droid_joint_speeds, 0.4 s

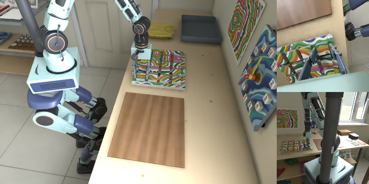R joints -25 28 -37 122 27 38 -102, 430 -48 40, 0 0 -100, -94 33 0, 51. Torso joints 298. Camera 270 -843 712, 13 70 -70, 98 -18 -1

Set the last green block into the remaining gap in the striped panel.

[-0.13, -0.20, -0.14, -0.03, -0.21, 0.19, 0.18, 0.63, 0.000]
